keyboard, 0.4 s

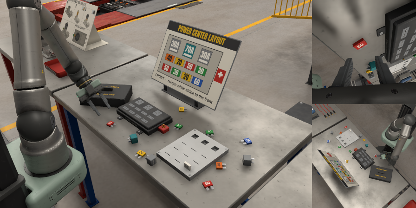R -261 699 1058, 53 74 -41, 81 -31 50, 41. Base. Camera 767, -3 54 84, 100 5 0

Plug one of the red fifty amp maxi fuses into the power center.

> d1 f12 w1 k24 q15 l1
